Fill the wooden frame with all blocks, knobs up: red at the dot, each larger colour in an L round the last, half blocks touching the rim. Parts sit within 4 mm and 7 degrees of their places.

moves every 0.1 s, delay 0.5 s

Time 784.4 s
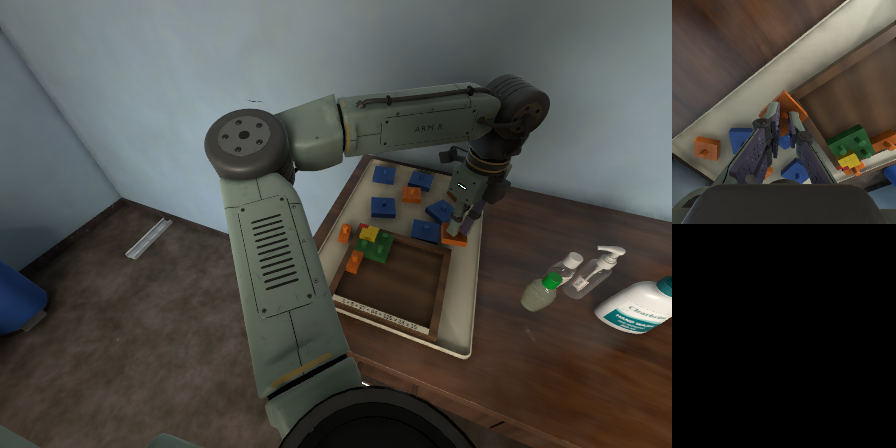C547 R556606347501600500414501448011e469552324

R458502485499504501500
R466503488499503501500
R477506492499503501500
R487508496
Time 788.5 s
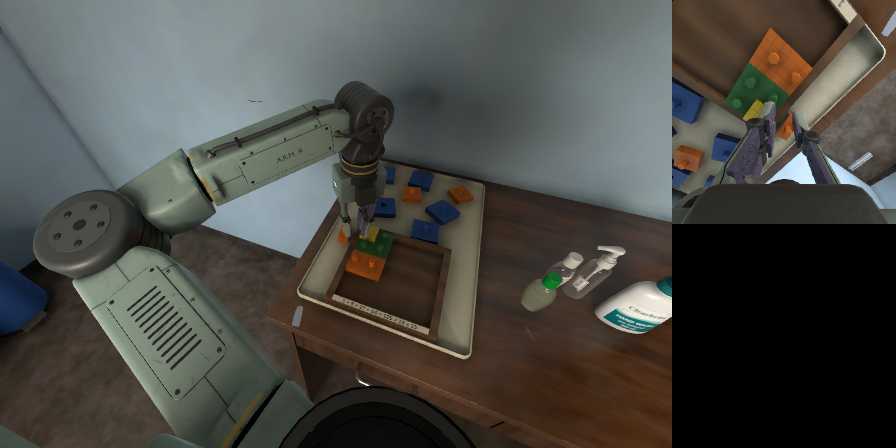C547 R508610355500600499403500477022e436564303

R500501500500501500500
hold
hold
R501505500
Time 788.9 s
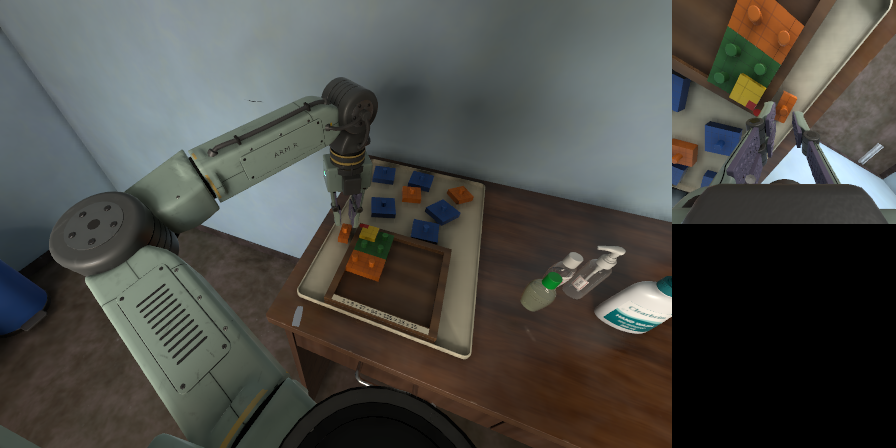C547 R505612361500600500402500481022e437566303

R501511501
R500511501500501500500
R500508500500501500486
R500505499
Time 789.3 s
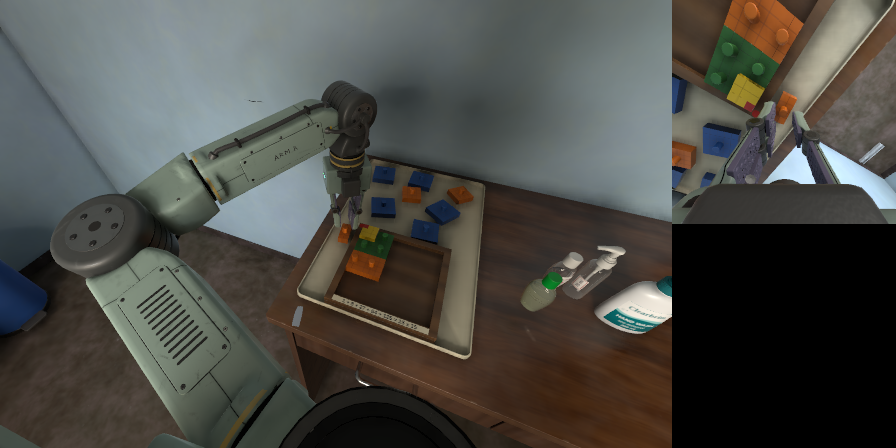C547 R505613361500600500402500482022e437566303

R500503500
hold
hold
hold
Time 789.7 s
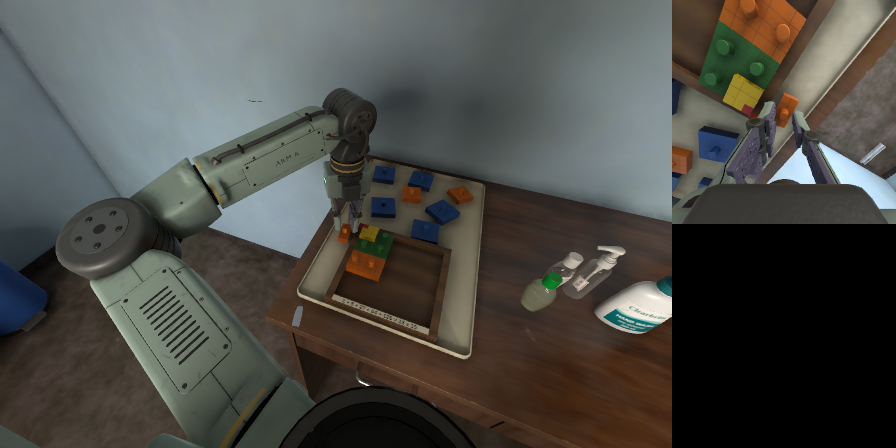C547 R505617361500600500402500483022e436569304

hold
hold
R500500500501500500496
R500500500501500500504
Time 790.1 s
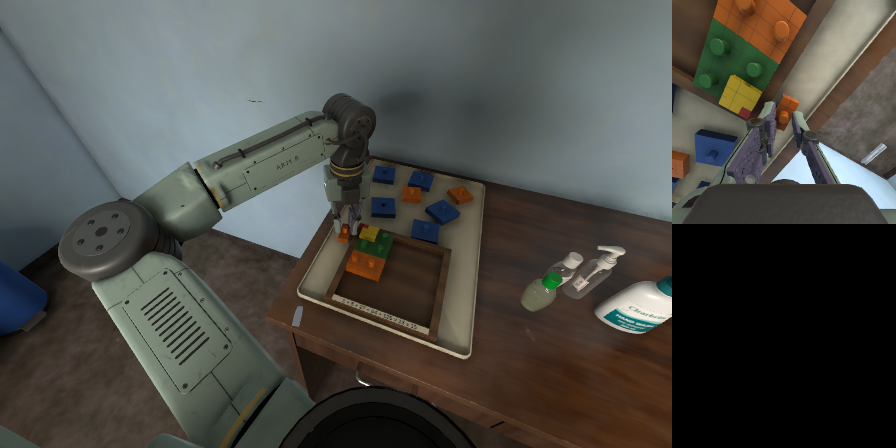C547 R505618361500600500401500483015e436569304

hold
hold
R501492499499498500500e502492501
R503483499499496500500e504486502
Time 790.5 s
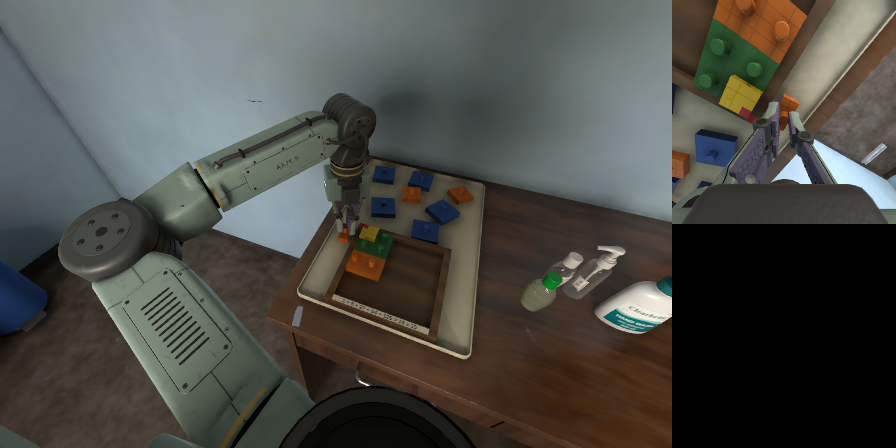C547 R505618361500600500401500483011e436569303

R507475498500492500500
R510472496500487500500
R513478495500483501500
R514489495500482501500
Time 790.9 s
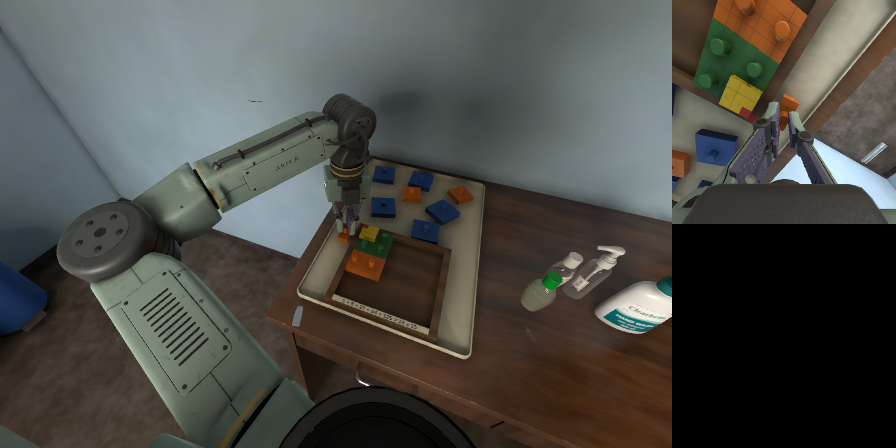C547 R505618361500600500402500482011e436568303

R514496495500482500500e506491504
R514498495500482499500e505489502
R515500494500481499500
R514500494500482500500
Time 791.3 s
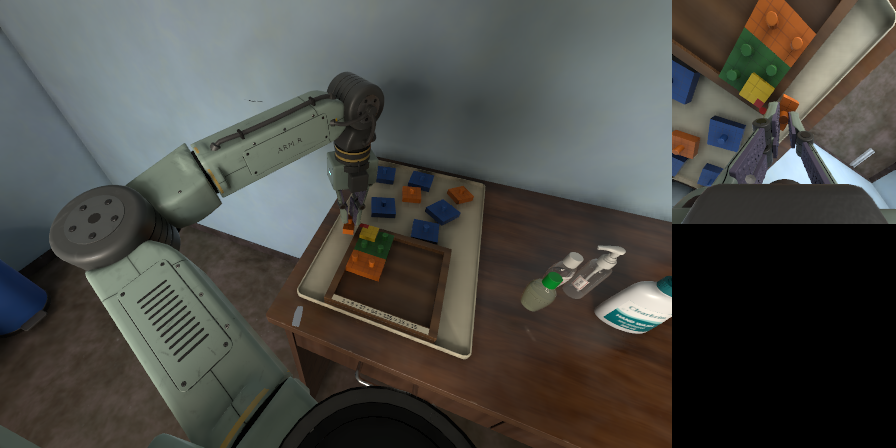C547 R509606359500600500405500467011e439561305

R514500495500482500500
R514500495500481500500
R514500495500481500500
R514500495500481500500e507490503
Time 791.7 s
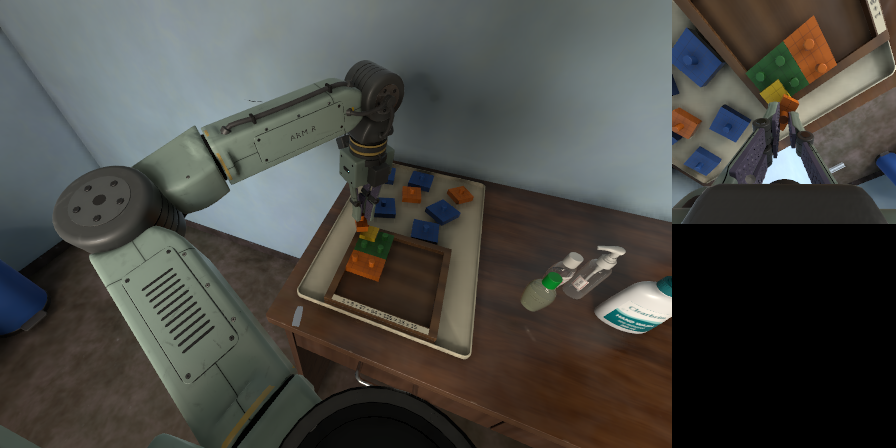C547 R515605357500600500418500442011e442557307

R514500494500482500500e508489503
R514500494500482500500e508492504
R514500495500481499500e508493504
R514500495500481499500e508492504
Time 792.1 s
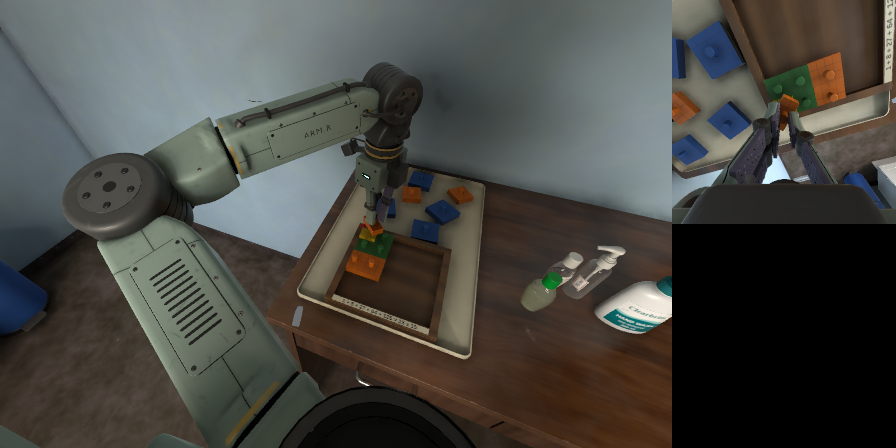C547 R521605355500600500438500422011e445555309

R514500495500482500500e509491504
R514500495500482500500
R513501495500483500500
R512501495500484500500
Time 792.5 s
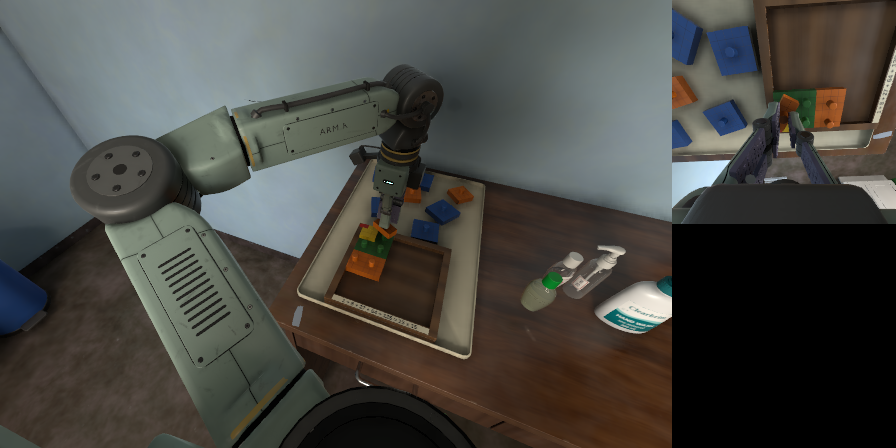C547 R527605352500600500463500407011e448550310

R509505496500487499500
R506508498500492499500e502508505
R503509499e500514506
R501508500500499500500e500513505
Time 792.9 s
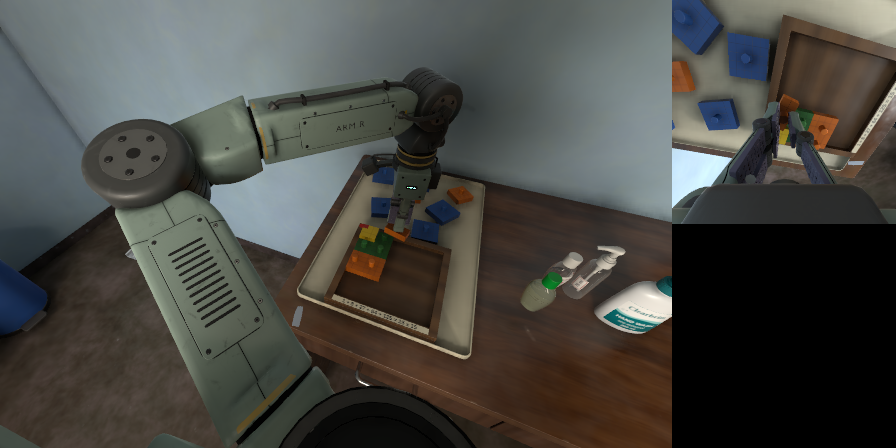C547 R534605350500600500490500401011e452547312

R500505500e500508503
Re500503501
R500500500
hold
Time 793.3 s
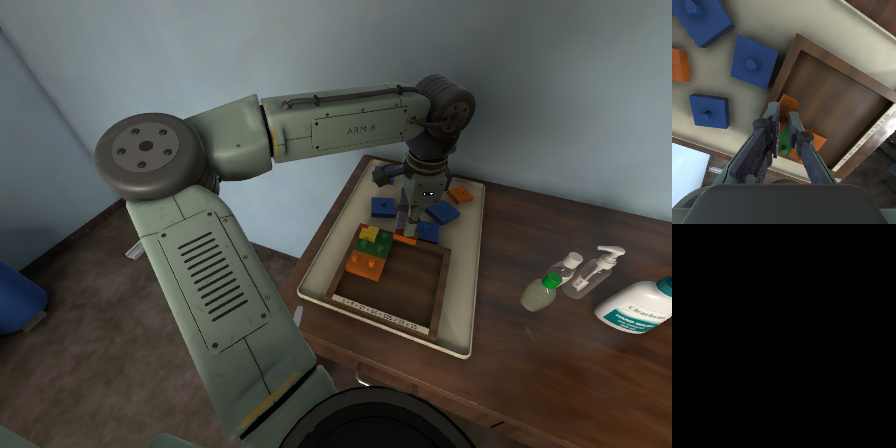C547 R537607349500600500507500400011e454550314

hold
R500506500
R500512500
R499511501
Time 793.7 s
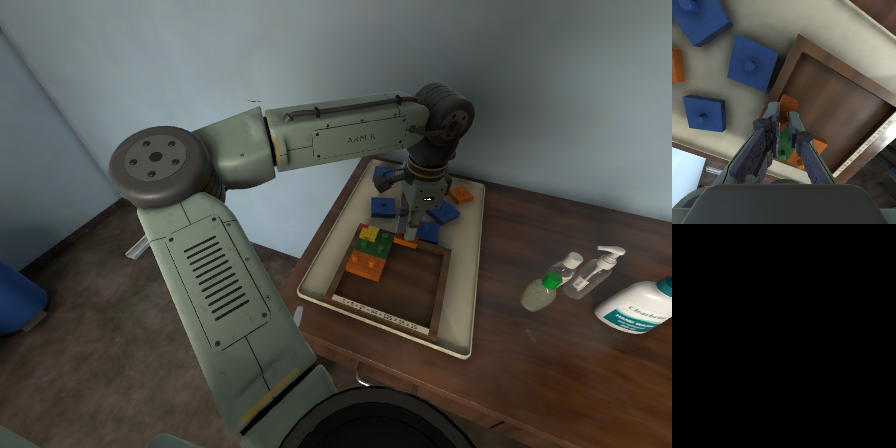C547 R537609348500600500507500400011e453552315

R499507501
R499505502
R499505502
R500503501
R500501500
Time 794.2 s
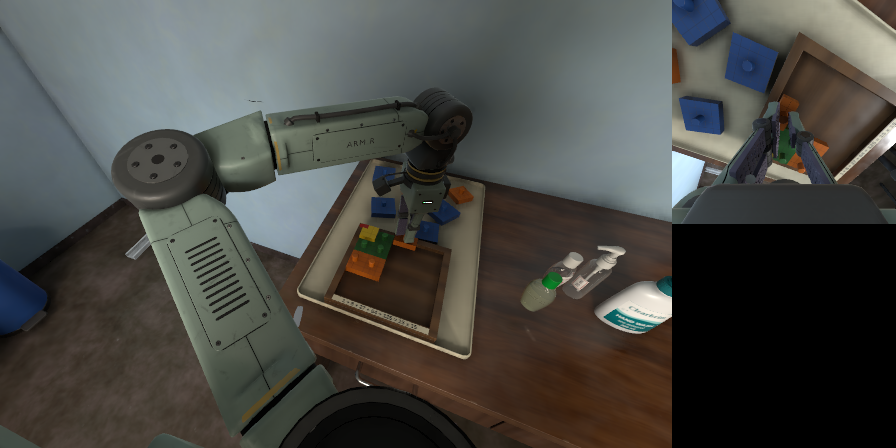C547 R537612349500600500507500400011e453554315

R500501500
hold
hold
hold
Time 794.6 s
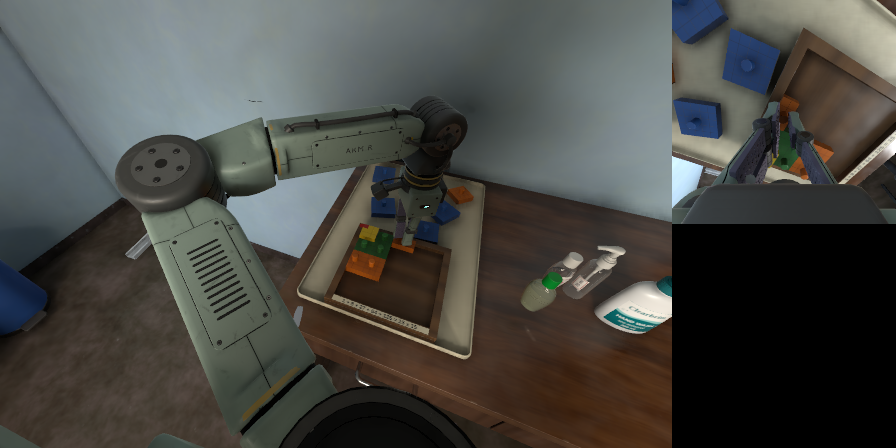C547 R537615349500600500507500400011e453555316

R500499500500500501510
R500499500500500501506
R500500500
hold
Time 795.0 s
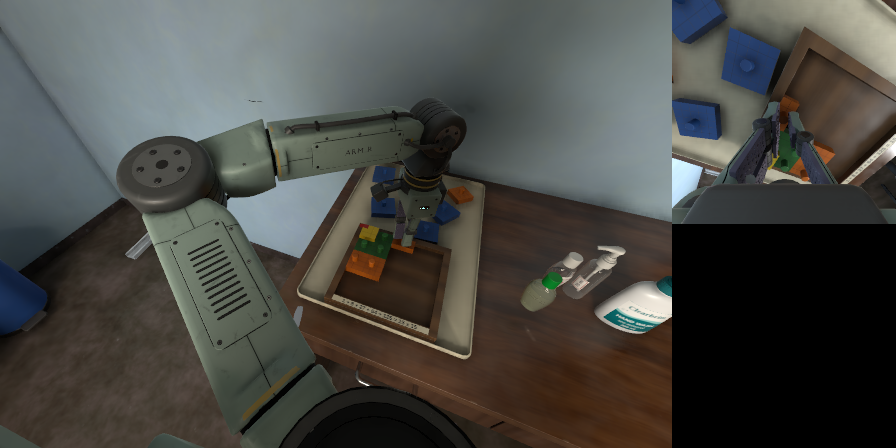C547 R537615349500600500507500400011e453555316

R500496501
R501489501
R503486508
R506490519e511495506
R509494532500500500506e518496511
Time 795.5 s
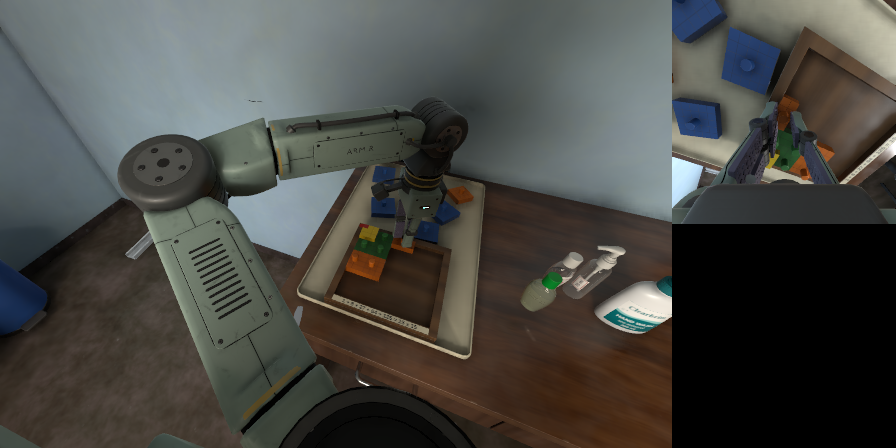C547 R537615349499600500507500400017e453555316

R512498544e526502517
R515500552e531506520
R516501555e536507521
R515500552e537506518
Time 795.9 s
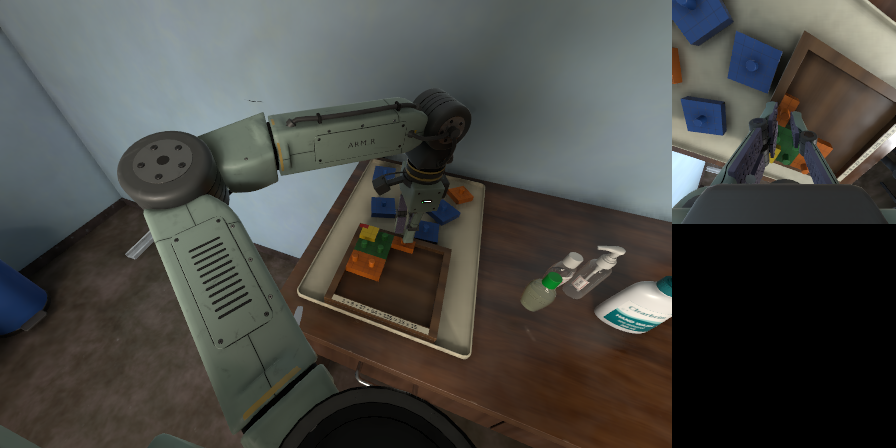C547 R538611352500600500507500400017e456553317

R514501549501499500500e538506516
R513503542e535506513
R509505530
R505506518
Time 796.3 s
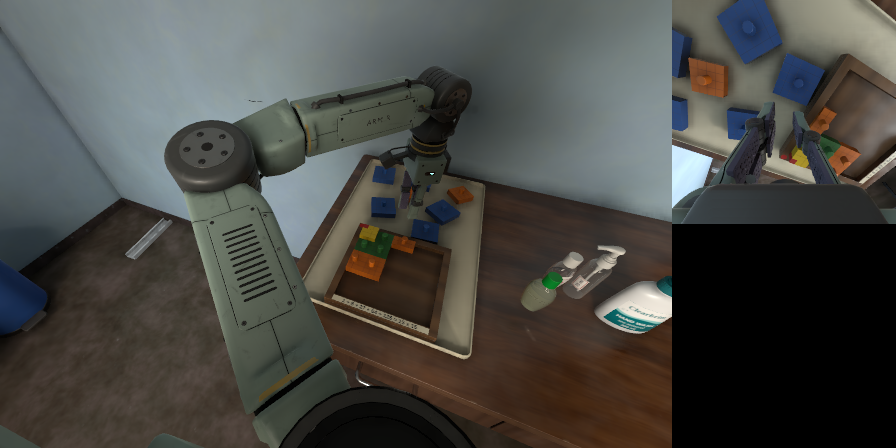C547 R544610372500600499507499400023e470555325

R502506509
R501505503
R500503500
hold
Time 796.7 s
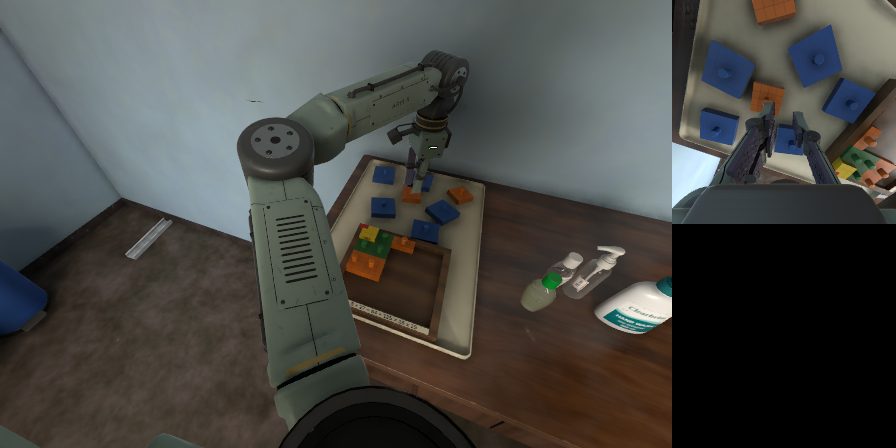C547 R550610391499600499508499400023e485558331

R499501500
hold
hold
hold
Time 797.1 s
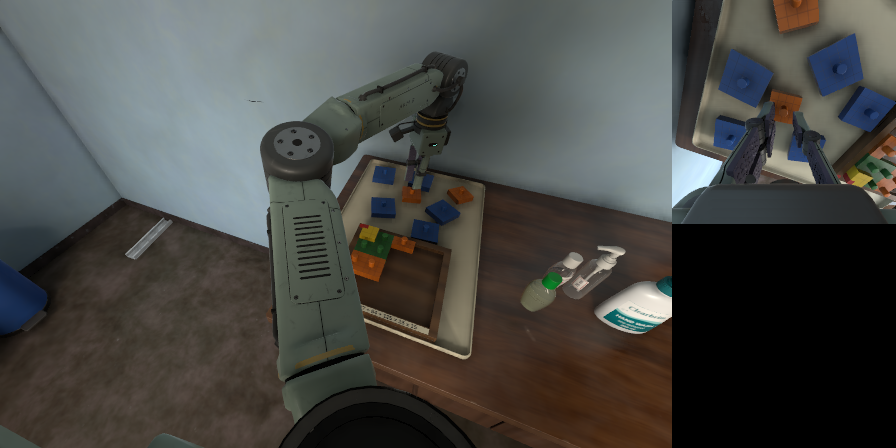C547 R551613395499600500508500400023e487559332

R500507500
R500513500
R499514501
R499511500500500500485
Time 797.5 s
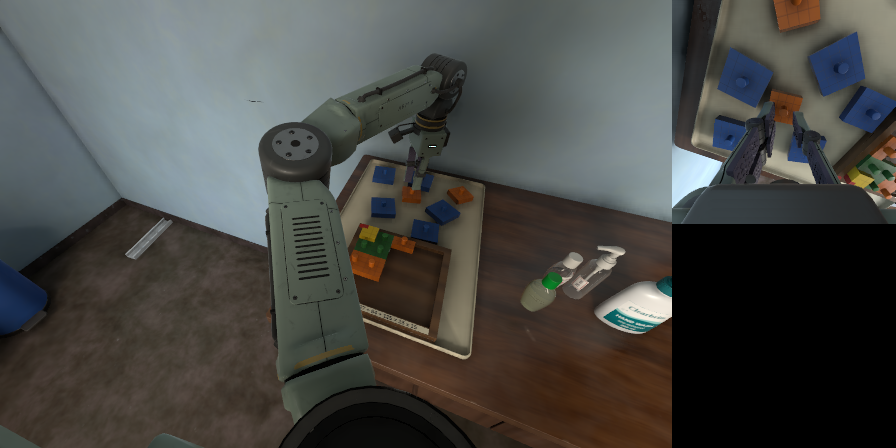C547 R550613395500600500508500400023e486559332

R500507500
hold
hold
R500500500
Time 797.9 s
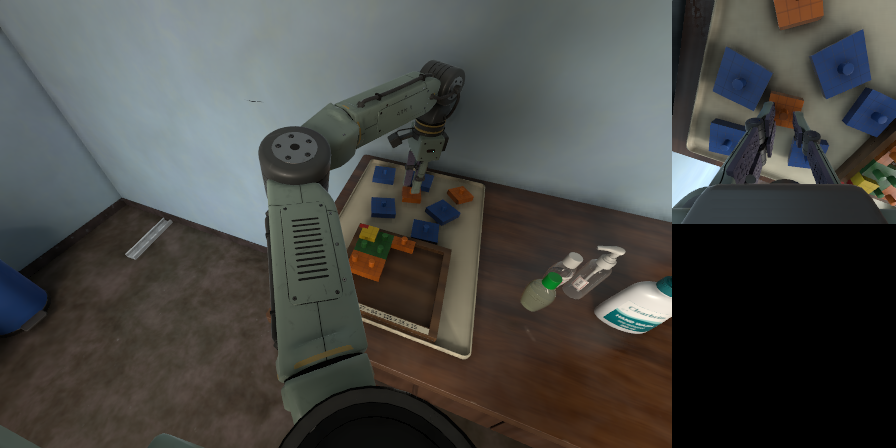C547 R550617395499600500508500400023e486562332

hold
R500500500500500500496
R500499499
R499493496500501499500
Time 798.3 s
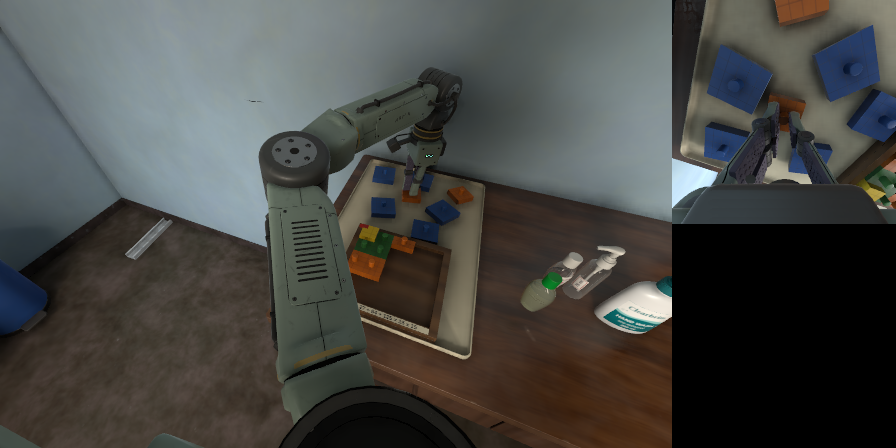C547 R550619395499600500508500400011e486563332

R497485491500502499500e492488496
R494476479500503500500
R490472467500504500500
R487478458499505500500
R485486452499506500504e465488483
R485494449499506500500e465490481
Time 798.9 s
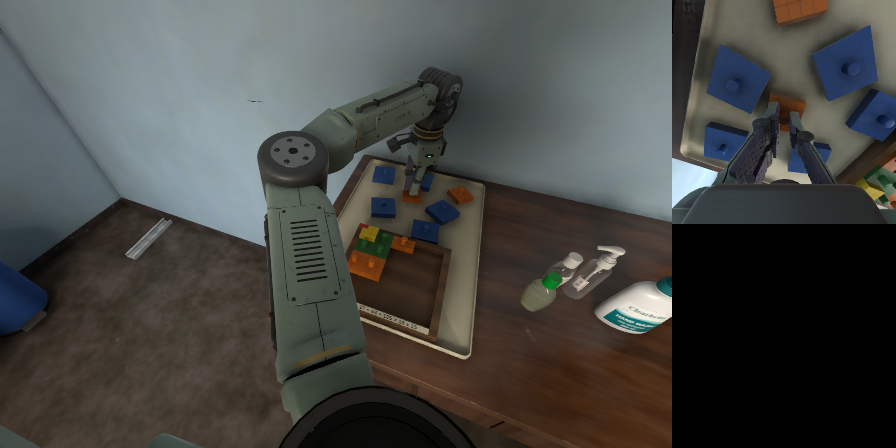C547 R550617394500600500507500400011e483560331

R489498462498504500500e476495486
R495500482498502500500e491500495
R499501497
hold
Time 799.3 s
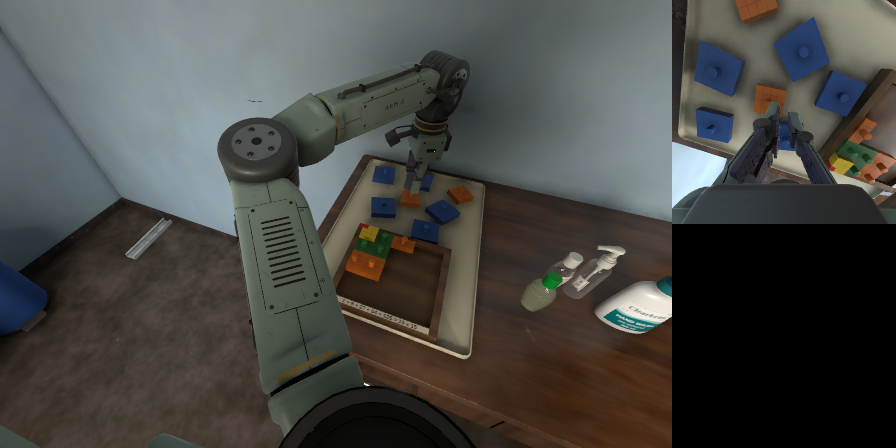C547 R545607378500600501500501400005e469554325

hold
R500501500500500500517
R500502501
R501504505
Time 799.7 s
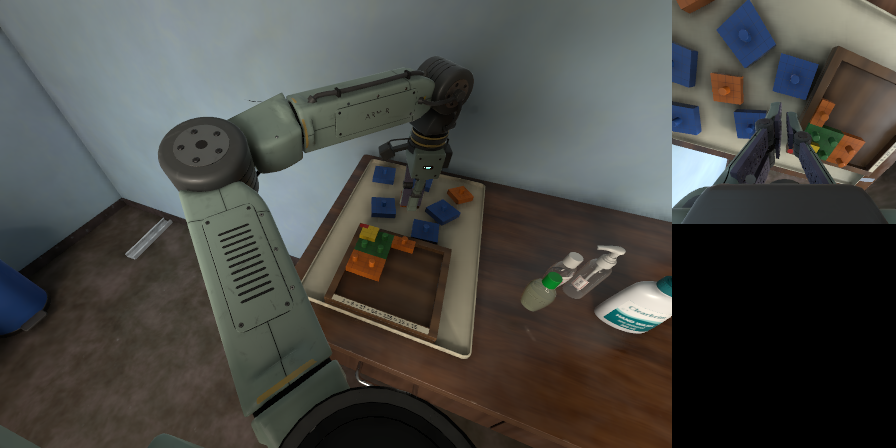C547 R542606366500600501495501400006e463553321

R503505511
R507506523
R511505535e525505514
R512505541e530505515
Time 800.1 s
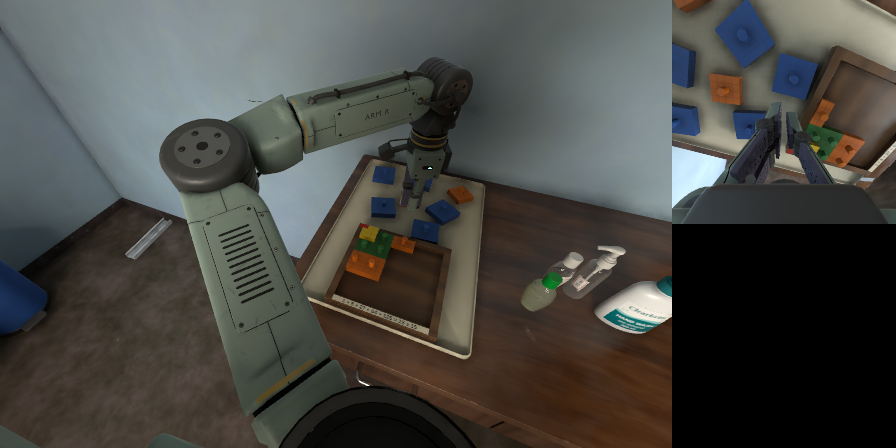C547 R541606366500600500495500400010e463553321

R511504539e530504513
R508505530501501500500
R506506519
R503506509
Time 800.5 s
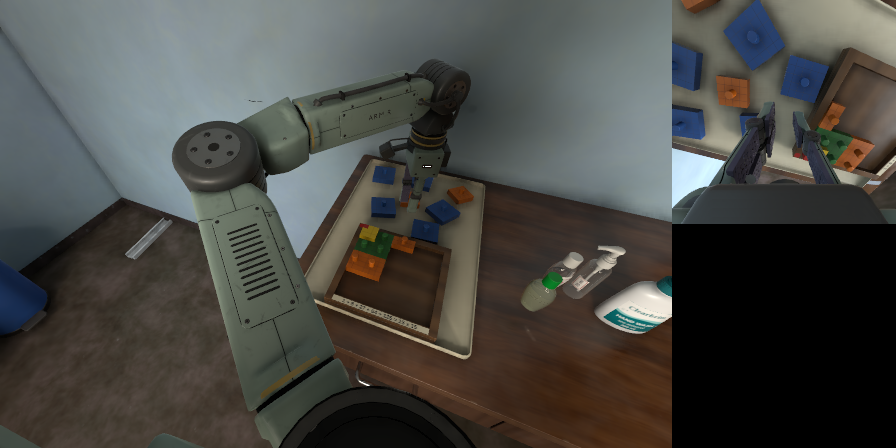C547 R544608373500600500495500400023e470555326

R501505503
R500503501
R500502500
hold
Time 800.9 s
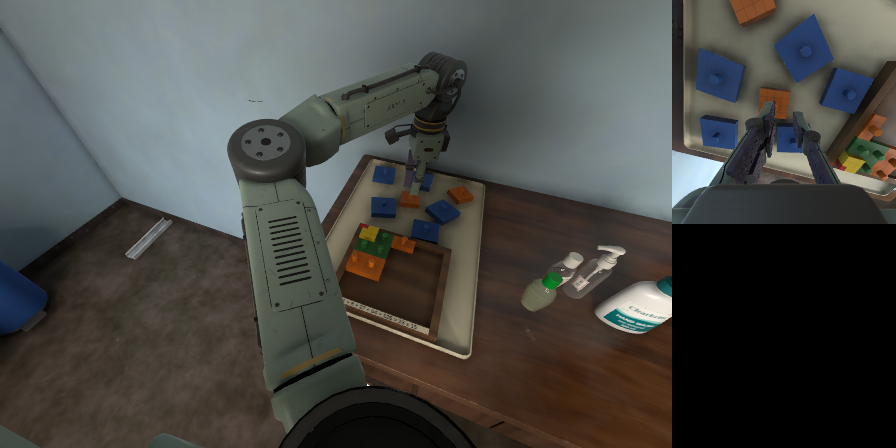C547 R548611388500600499494499400023e480558330

R500500500
hold
hold
R500507500
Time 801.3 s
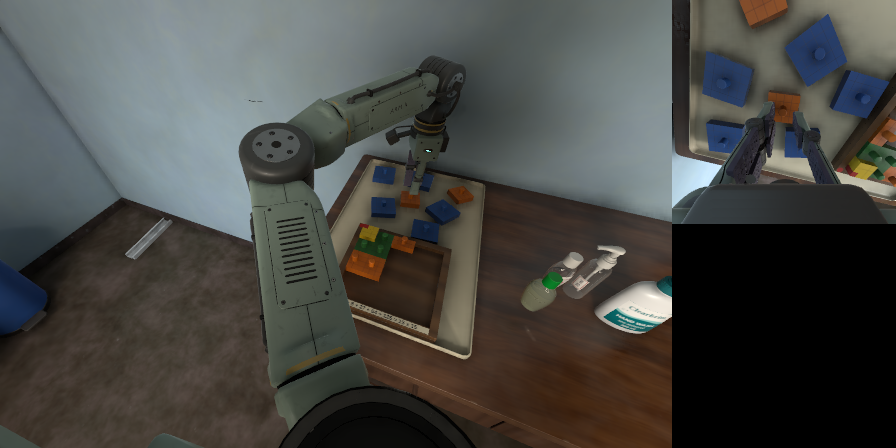C547 R548613390500600500494500400023e480559330

R500514501
R500515501
R500510501500500500485
R500506500
R500503500
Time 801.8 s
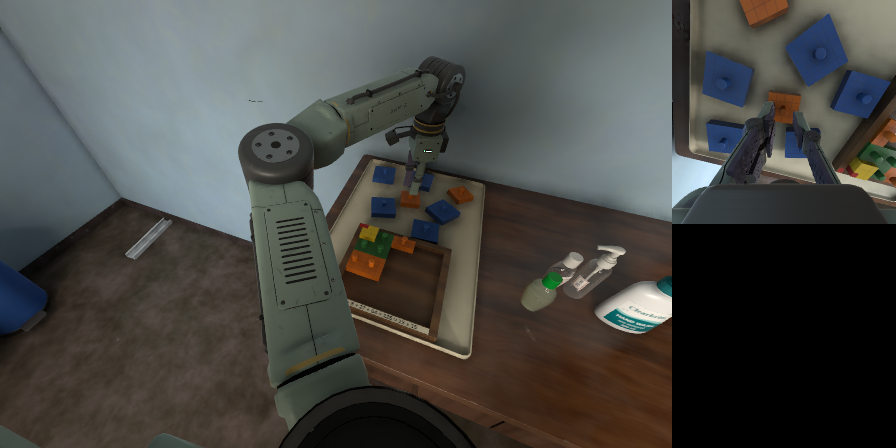C547 R548614390500600500494500400023e480559331

hold
hold
R499493497
R497485491500501500496
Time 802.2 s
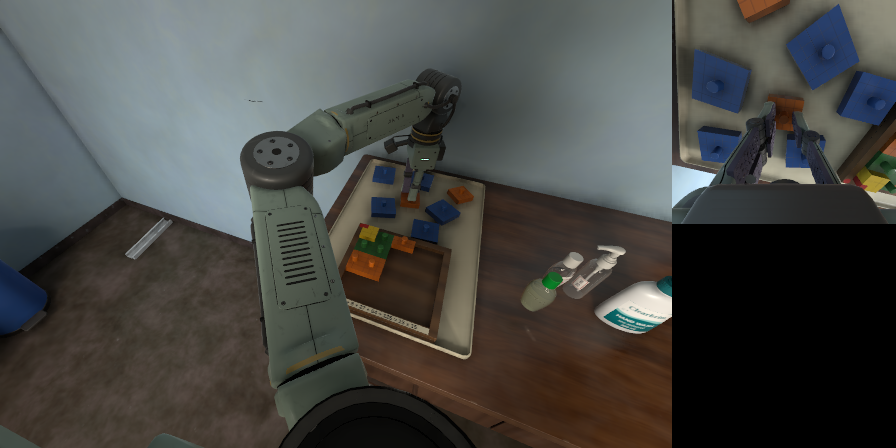C547 R548619390500600500494500400016e480562331

R494476479500502500504e486483492
R491473468500504501500e478480487
R488477458499505500500e471484484
R487485453499506500500e469490483
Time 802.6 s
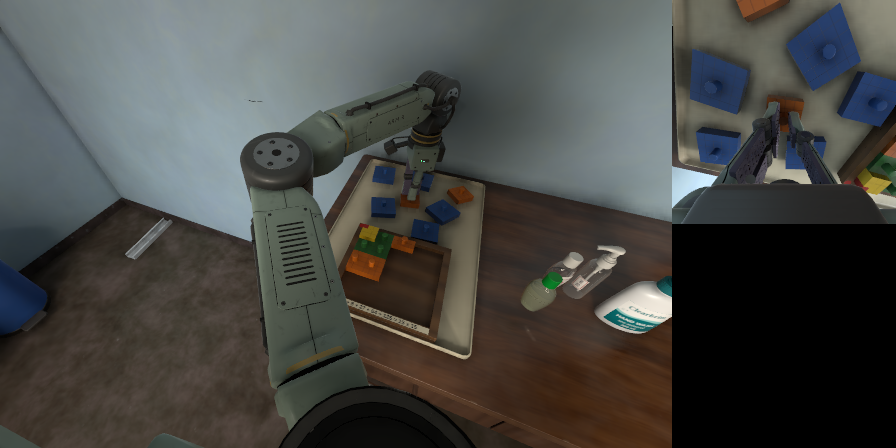C547 R548618389500600500494500400011e480562331

R486493451499506500500e468494482
R486498451499506500500e470496482
R486500451498506500500e473497482
R487500454498506500500e477498483
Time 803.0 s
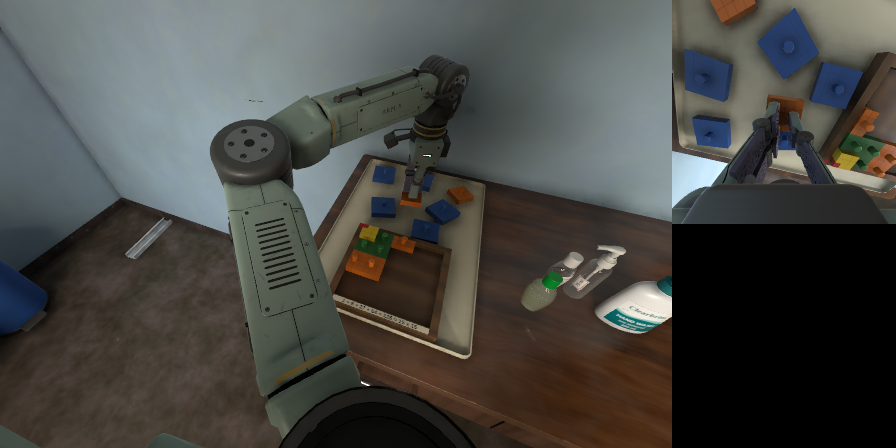C547 R545607377500600501489501401011e470555326

R488500459499505501500
R491500468499504501500
R494502479499503500500
R497504489
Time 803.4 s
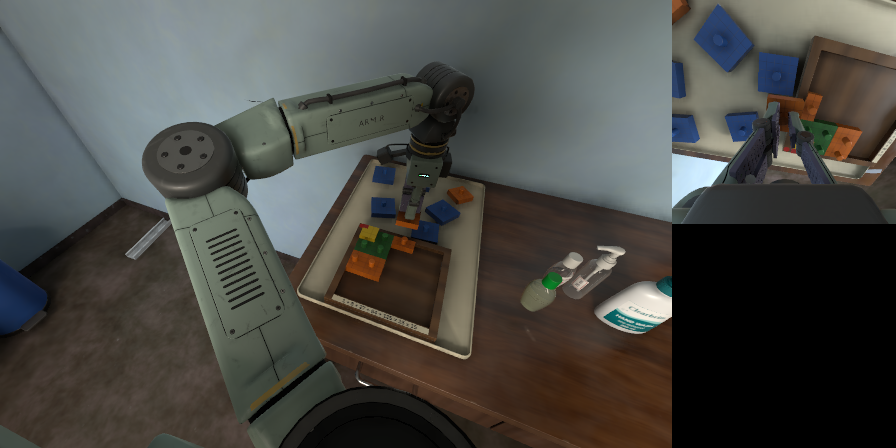C547 R538606355500600501480501402011e456552317

R499506496
R500508499
R500508500
R500507500
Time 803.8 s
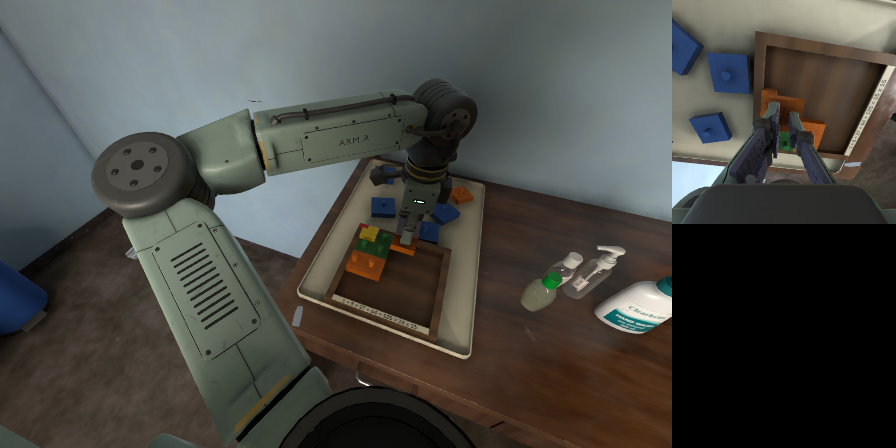C547 R534606341500600501474501404011e449553312

R500504500e499499499
hold
R500500500
hold
